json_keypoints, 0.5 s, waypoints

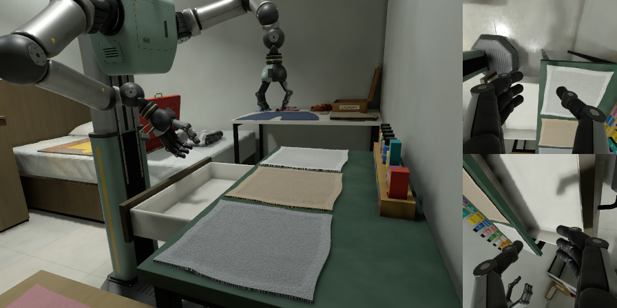R 333 -147 919, 64 29 -71, -76 32 -56, 56, tips 0 -38 145, 23 36 147, 0 36 146, -23 36 146. L 530 146 1014, -1 0 -100, 100 -2 -1, 55, tips 0 37 145, 23 -36 146, 0 -36 146, -23 -35 146. Base. Camera 839 -923 1121, -41 88 -25, 91 41 -5
{"right": {"points": [256.1, -181.3, 1004.7, 362.0, -158.7, 940.6, 304.1, -134.5, 898.2], "thumb": [0.0, -37.9, 145.0], "index": [23.0, 35.7, 146.6], "middle": [0.0, 35.5, 146.3], "ring": [-23.0, 35.7, 146.4]}, "left": {"points": [530.6, 146.5, 1133.7, 567.7, 145.7, 1013.5, 492.4, 146.9, 1013.8], "thumb": [0.0, 37.3, 144.9], "index": [23.0, -35.8, 146.4], "middle": [0.0, -35.7, 146.5], "ring": [-23.0, -35.3, 146.4]}, "base": [0.0, 0.0, 0.000]}

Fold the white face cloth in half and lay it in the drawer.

{"right": {"points": [485.3, -130.5, 1060.5, 554.5, -104.6, 958.6, 481.1, -96.0, 939.5], "index": [23.0, 35.5, 146.7], "middle": [0.0, 35.8, 146.3], "ring": [-23.0, 35.2, 146.3]}, "left": {"points": [626.5, 125.4, 1096.3, 662.7, 124.2, 975.8, 587.3, 126.8, 976.7], "thumb": [0.0, 37.0, 145.0], "index": [23.0, -36.1, 146.5], "middle": [0.0, -36.0, 146.5], "ring": [-23.0, -34.9, 146.4]}, "base": [-0.1, 0.0, 0.000]}
